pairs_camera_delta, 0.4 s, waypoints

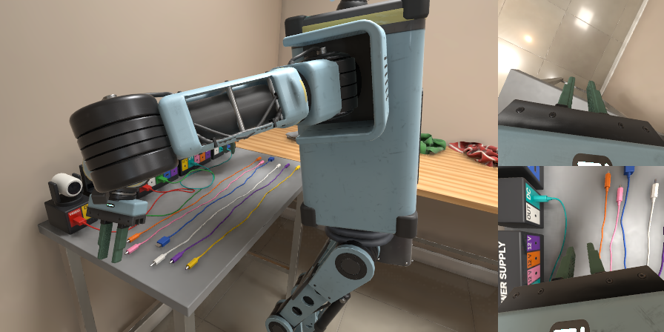R -82 -67 1239, 8 68 73, 96 14 -23, 24. L -292 186 632, -16 99 -1, -96 -15 24, 24. Base. Camera 1320, 4 -92 -39

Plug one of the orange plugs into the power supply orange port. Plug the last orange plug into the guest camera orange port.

R: position x=+1 y=+0 z=+1 rotation rx=-0.1 ry=-0.5 rz=-0.2 | L: position x=+1 y=-1 z=+1 rotation rx=-0.2 ry=+0.8 rz=+0.3 | base forward=-4 left=-34 turn_left=-10.8
